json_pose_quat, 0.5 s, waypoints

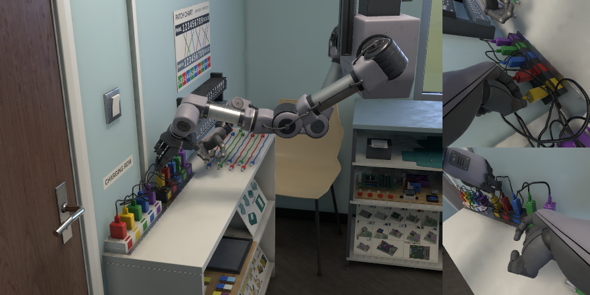R 555 -43 78, -15 74 -65, 99 6 -15, 9, tips 15 29 109, 22 63 109, 5 44 74, -11 40 66, -27 38 59. L 739 107 124, 64 12 -76, 11 96 25, 6, tips 22 -38 125, 21 -52 120, 5 -65 125, -11 -32 67, -26 -32 61. Base. Camera 561 1787 785, -2 -94 -34, -100 3 -3
{"right": {"position": [0.555, -0.043, 0.078], "rotation": [0.346, -0.645, -0.642, -0.231], "gripper": 0.009, "thumb": [0.015, 0.029, 0.109], "index": [0.022, 0.063, 0.109], "middle": [0.005, 0.044, 0.074], "ring": [-0.011, 0.040, 0.066], "little": [-0.027, 0.038, 0.059]}, "left": {"position": [0.739, 0.107, 0.124], "rotation": [0.334, 0.094, 0.933, 0.098], "gripper": 0.006, "thumb": [0.022, -0.038, 0.125], "index": [0.021, -0.052, 0.120], "middle": [0.005, -0.065, 0.125], "ring": [-0.011, -0.032, 0.067], "little": [-0.026, -0.032, 0.061]}, "base": [0.000, 0.000, 0.000]}

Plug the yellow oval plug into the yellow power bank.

{"right": {"gripper": 0.010, "ring": [-0.011, 0.041, 0.065]}, "left": {"position": [0.738, 0.108, 0.117], "rotation": [0.333, 0.094, 0.933, 0.100], "gripper": 0.000, "thumb": [0.025, -0.069, 0.109], "index": [0.020, -0.031, 0.107], "ring": [-0.011, -0.033, 0.067], "little": [-0.026, -0.033, 0.060]}}
